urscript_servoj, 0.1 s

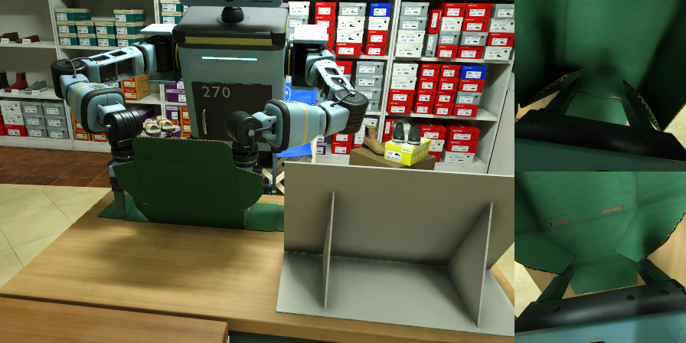R joints 103 36 -98 90 83 -78 -35, 525 -194 15, 0 -1 -100, 100 0 0, 106. L joints 92 22 -81 84 73 -90 -31, 529 100 22, 0 0 -100, -100 1 0, 82. Torso joints 457. Base. Camera 1448 227 494, -92 -9 -37, -11 99 2
servoj([1.7890, 0.6238, -1.7048, 1.5689, 1.4548, -1.3621, -0.6054]) # right
rq_move(10) # right
servoj([1.6025, 0.3883, -1.4067, 1.4576, 1.2714, -1.5778, -0.5345]) # left
rq_move(66) # left
set_torso([0.457])
set_base([0.000, 0.000, 0.0000])

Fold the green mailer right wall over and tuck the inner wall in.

servoj([1.7856, 0.6241, -1.7073, 1.5722, 1.4483, -1.3545, -0.6002]) # right
rq_move(9) # right
servoj([1.6167, 0.3099, -1.4304, 1.4052, 1.2739, -1.5646, -0.5034]) # left
rq_move(11) # left
set_base([0.000, 0.000, -0.0002])
